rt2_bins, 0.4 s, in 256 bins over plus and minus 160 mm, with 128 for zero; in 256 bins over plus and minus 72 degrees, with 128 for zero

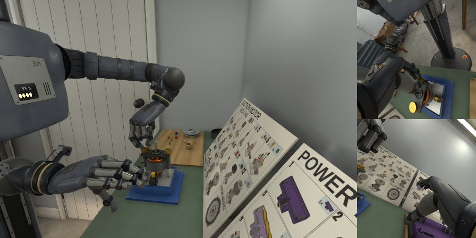R 414 -124 126, 76 11 -64, 65 -3 76, 96, tips 15 -12 123, 21 106 124, 4 106 125, -13 107 122, -28 104 102. L 387 80 144, 0 0 -100, 76 65 0, 9, tips 15 -35 124, 24 -59 125, 6 -59 125, -10 -40 66, -21 -39 60. Base. Camera 561 -421 372, -12 95 -28, 99 12 -1

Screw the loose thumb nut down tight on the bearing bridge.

0 128 128 128 128 128 128 0 128 128 128 128 128 128 128 128 128 128 128 128 128 128 128 128 128 128 128 128 207 231 128 128 128 128 128 128 128 128 128 128 128 128 128 128 128 128 128 128
